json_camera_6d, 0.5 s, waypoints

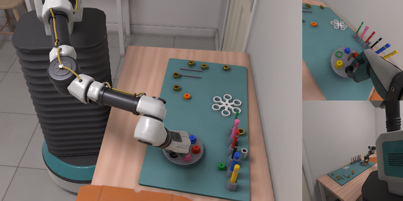R 79 167 1143, -6 57 82, 96 -18 19, 8, tips 16 30 124, 16 61 125, 6 45 63, -10 43 56, -22 42 51. Base. Camera 970, 0 -72 -69
{"arm": {"position": [0.079, 0.167, 1.143], "rotation": [-0.259, -0.802, 0.538, 0.964, -0.182, 0.193], "gripper": 0.008, "thumb": [0.016, 0.030, 0.124], "index": [0.016, 0.061, 0.125], "middle": [0.006, 0.045, 0.063], "ring": [-0.010, 0.043, 0.056], "little": [-0.022, 0.042, 0.051]}, "base": [0.000, 0.000, 0.000]}

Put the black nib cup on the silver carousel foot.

{"arm": {"position": [0.080, 0.171, 1.146], "rotation": [-0.259, -0.802, 0.539, 0.964, -0.182, 0.193], "gripper": 0.000, "thumb": [0.018, 0.044, 0.120], "index": [0.018, 0.047, 0.121], "middle": [0.006, 0.045, 0.063], "ring": [-0.011, 0.043, 0.056], "little": [-0.022, 0.042, 0.051]}, "base": [0.000, 0.000, 0.000]}
